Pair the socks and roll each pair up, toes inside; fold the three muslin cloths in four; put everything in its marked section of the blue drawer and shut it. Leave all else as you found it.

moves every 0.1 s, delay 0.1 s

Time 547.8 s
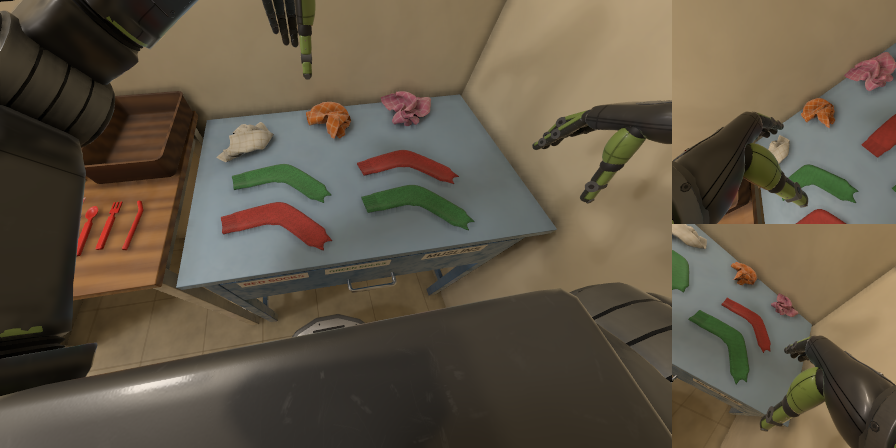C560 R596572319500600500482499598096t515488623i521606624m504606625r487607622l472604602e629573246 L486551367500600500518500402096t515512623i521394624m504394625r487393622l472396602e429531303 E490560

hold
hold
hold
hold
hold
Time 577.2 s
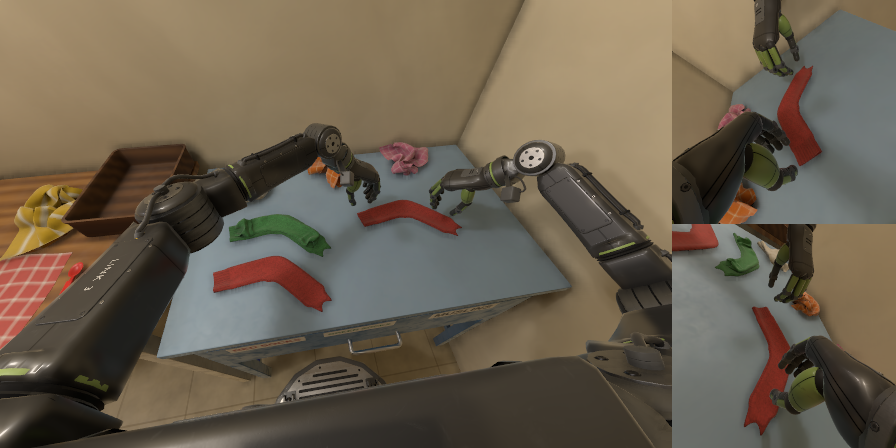C552 R579619356500600501417499556032t515523625i521571625m504570626r488571622l472573609e620583273 L522618363500600499406499466032t515477624i521430626m504430626r487429622l472427609e446567304 E492552

R513512500500499500500 L512513499
R507512499 L507513499
R502511499 L503511499
R500510499 L500509498
R499507498 L499506498
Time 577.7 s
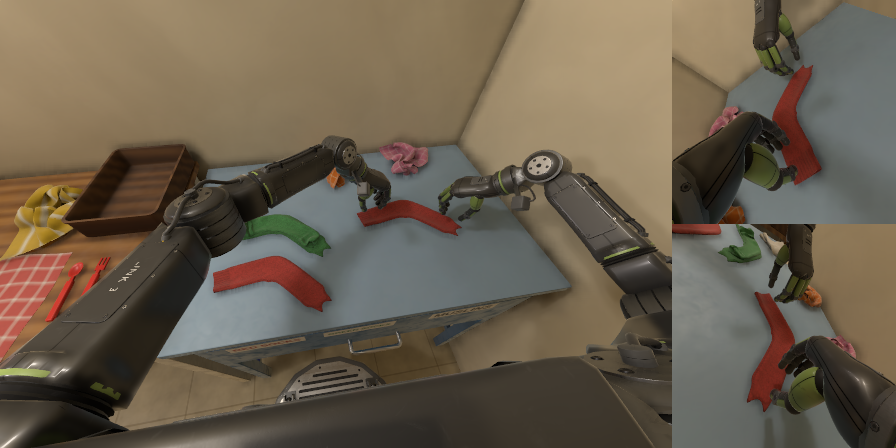C552 R584626356499600500417499555032t515523625i521571625m504570626r488571622l472573609e620584272 L527625363499600500406499465032t515477624i521430626m504430626r487429622l472427609e451571303 E492552

R499504498 L499504498
hold
R499499499 L499500499
L499499499
hold
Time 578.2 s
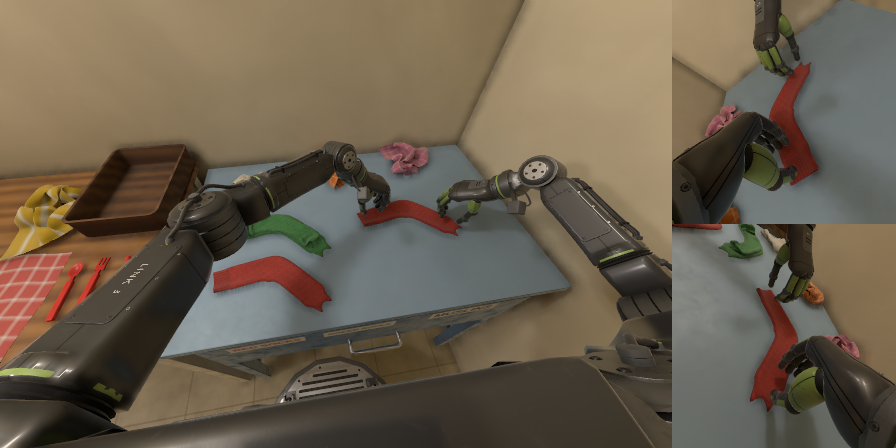C552 R584628356500600500417499555032t515523625i521571625m504570626r488571622l472573609e620585272 L527627363499600500406499465032t515477624i521430626m504430626r487429622l472427609e452572303 E492552

hold
hold
R498498499 L498498499
L497498499
R498498499
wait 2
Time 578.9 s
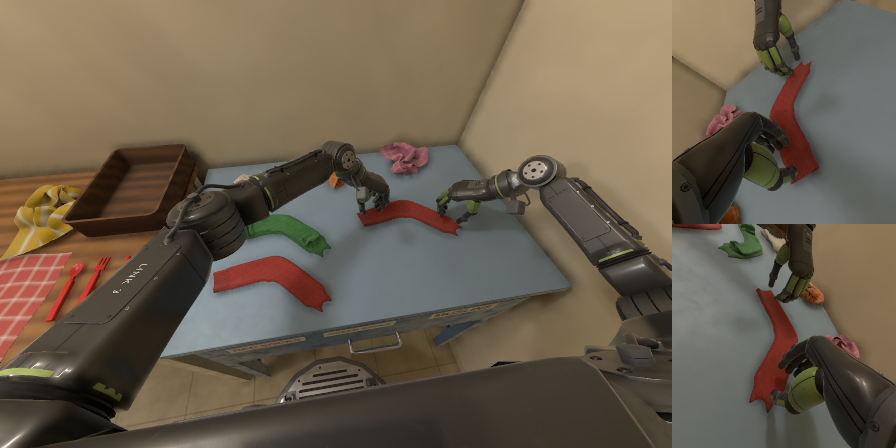C552 R584628356500600500417499555032t515523625i521571625m504570626r488571622l472573609e620585272 L527627363500600500406500465032t515477624i521430626m504430626r487429622l472427609e451572303 E492552

hold
R500501498 L499501498500500499500
R500503497 L499504497
R501507497 L499507497500500499500
R501509497 L500508498501500499500
R501508497 L500507498501500499500
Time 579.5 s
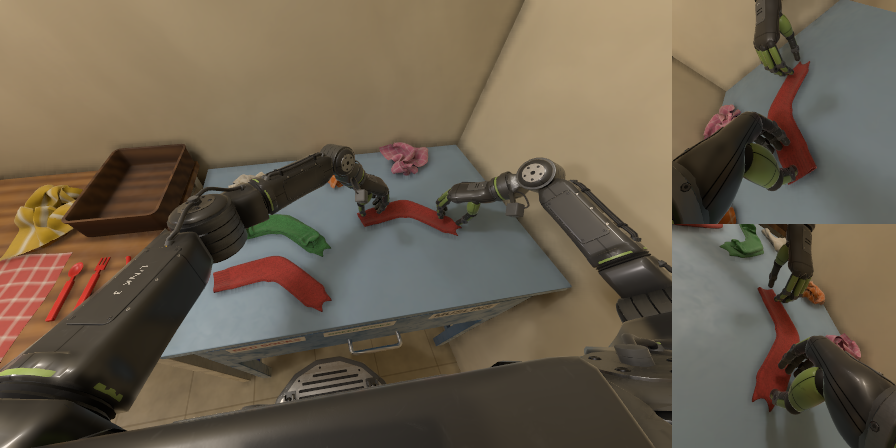C552 R584630356500600500417499555032t515523625i521571625m504570626r488571622l472573609e620585271 L527629363501600500406501465032t515477624i521430626m504430626r487429622l472427609e451573302 E492552

R500505497500500501500 L500505497500500499500
L499502498
hold
hold
R500499499
L499499499
